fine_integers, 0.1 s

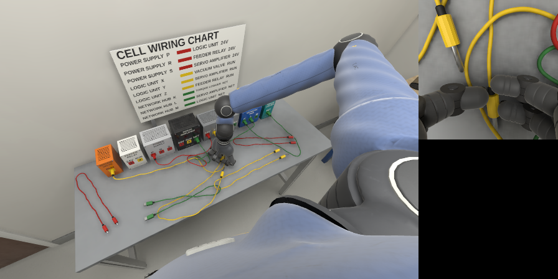R 540 -314 7, 0 0 -100, 87 49 0, 5, tips 0 -11 158, 15 11 160, -15 22 160. Base. Head -26 52. Camera 124 -41 824, 56 -27 -79, -44 -90 0
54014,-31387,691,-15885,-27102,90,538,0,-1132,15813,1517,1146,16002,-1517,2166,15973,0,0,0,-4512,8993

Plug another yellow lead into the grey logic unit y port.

54038,-31370,770,-15885,-27104,88,0,0,-630,15501,1517,598,15701,-1517,1738,15766,-1,-1,1,-4522,8995
